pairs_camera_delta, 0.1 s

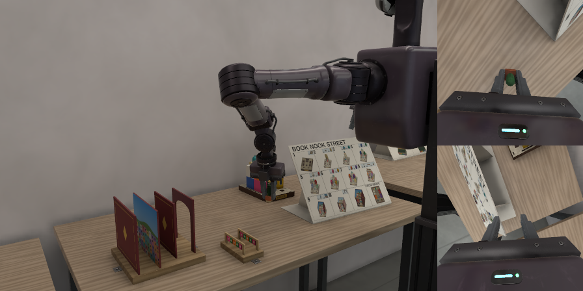R 594 -79 1563, -29 95 12, -21 -18 96, 42. L 176 174 1253, 11 92 37, 90 6 -44, 21. Base. Camera 532, -2 -98 -19

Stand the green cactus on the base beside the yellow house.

R: position x=+0 y=+0 z=+0 rotation rx=+0.1 ry=+0.0 rz=+0.1 | L: position x=+0 y=+0 z=+0 rotation rx=+0.1 ry=+0.0 rz=+0.0 grip=-21 | base forward=+44 left=+0 turn_left=+0.0
